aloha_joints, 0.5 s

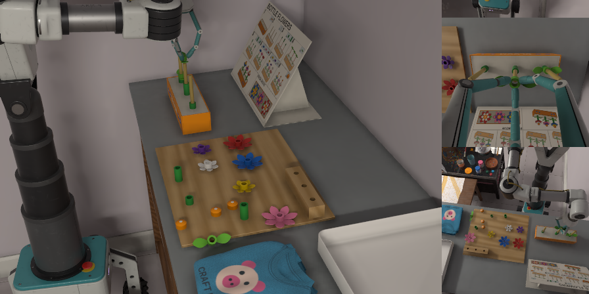R joints 83 -1 -83 96 83 -98 30, 471 195 1001, 0 0 -100, 41 91 0, 16, tips 0 -16 199, 13 7 198, -11 6 198. Torso joints 409. Base. Camera 401 -1555 1709, 8 85 -52, 99 -13 -5
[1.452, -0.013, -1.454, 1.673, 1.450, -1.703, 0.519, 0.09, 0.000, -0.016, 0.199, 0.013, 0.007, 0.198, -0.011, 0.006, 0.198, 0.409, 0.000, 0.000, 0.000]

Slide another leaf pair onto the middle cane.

[1.436, -0.026, -1.471, 1.635, 1.447, -1.695, 0.462, 0.01, 0.000, -0.007, 0.196, 0.002, -0.002, 0.194, -0.001, -0.001, 0.194, 0.409, 0.000, 0.000, 0.000]
